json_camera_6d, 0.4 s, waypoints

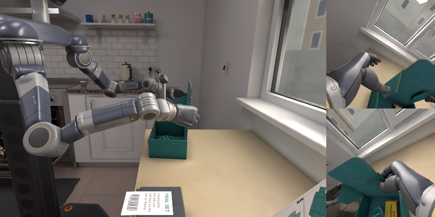R 99 18 777, 17 10 98, 97 15 -18, 1, tips 13 41 123, 17 55 125, 4 57 125, -13 59 121, -28 50 108. L 101 -48 1028, 37 57 -73, -91 8 -40, 85, tips 15 3 124, 21 -97 126, 4 -96 125, -13 -97 121, -28 -96 106. Base. Camera 1231, 1 -97 -26
{"right": {"position": [0.099, 0.018, 0.777], "rotation": [0.168, -0.983, 0.070, 0.972, 0.153, -0.179], "gripper": 0.001, "thumb": [0.013, 0.041, 0.123], "index": [0.017, 0.055, 0.125], "middle": [0.004, 0.057, 0.125], "ring": [-0.013, 0.059, 0.121], "little": [-0.028, 0.050, 0.108]}, "left": {"position": [0.101, -0.048, 1.028], "rotation": [0.172, -0.819, -0.548, -0.911, 0.079, -0.404], "gripper": 0.085, "thumb": [0.015, 0.003, 0.124], "index": [0.021, -0.097, 0.126], "middle": [0.004, -0.096, 0.125], "ring": [-0.013, -0.097, 0.121], "little": [-0.028, -0.096, 0.106]}, "base": [0.000, 0.000, 0.000]}

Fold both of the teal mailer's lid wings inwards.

{"right": {"position": [0.098, 0.018, 0.778], "rotation": [0.170, -0.983, 0.070, 0.971, 0.156, -0.179], "gripper": 0.000, "thumb": [0.021, 0.069, 0.109], "index": [0.020, 0.037, 0.117], "middle": [0.005, 0.044, 0.117], "ring": [-0.012, 0.051, 0.118], "little": [-0.028, 0.054, 0.109]}, "left": {"position": [0.112, -0.044, 1.014], "rotation": [0.172, -0.819, -0.547, -0.912, 0.078, -0.403], "gripper": 0.085, "thumb": [0.015, 0.003, 0.124], "index": [0.021, -0.097, 0.126], "middle": [0.004, -0.096, 0.126], "ring": [-0.013, -0.097, 0.122], "little": [-0.028, -0.098, 0.106]}, "base": [0.000, 0.000, 0.000]}
